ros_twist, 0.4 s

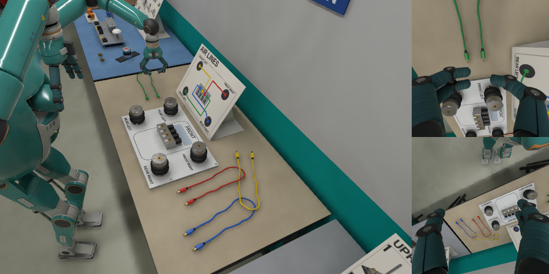R 324 -183 1230, 0 0 -100, 0 100 0, 126, tips 0 -75 146, 12 74 147, -12 74 147. L 496 388 932, 0 0 -100, 99 15 0, 31, tips 0 24 129, 12 -23 131, -12 -23 131. Base. Camera 628 -818 1668, 9 71 -70, 100 -7 6

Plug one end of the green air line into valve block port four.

right_twist: {linear: {x: 0.000, y: 0.000, z: 0.000}, angular: {x: 0.00, y: 0.00, z: 0.00}}
right_gripper: {position: 0.126}
right_thumb: {thumb_x: 0.000, thumb_y: 0.000, thumb_z: 0.000}
right_index: {index_x: 0.000, index_y: 0.000, index_z: 0.000}
right_middle: {middle_x: 0.000, middle_y: 0.000, middle_z: 0.000}
left_twist: {linear: {x: -0.001, y: 0.016, z: -0.180}, angular: {x: 0.01, y: 0.00, z: 0.23}}
left_gripper: {position: 0.030}
left_thumb: {thumb_x: 0.000, thumb_y: 0.000, thumb_z: 0.000}
left_index: {index_x: 0.000, index_y: 0.000, index_z: 0.000}
left_middle: {middle_x: 0.000, middle_y: 0.000, middle_z: 0.000}
cmd_vel: {linear: {x: 0.000, y: 0.000}, angular: {z: 0.000}}
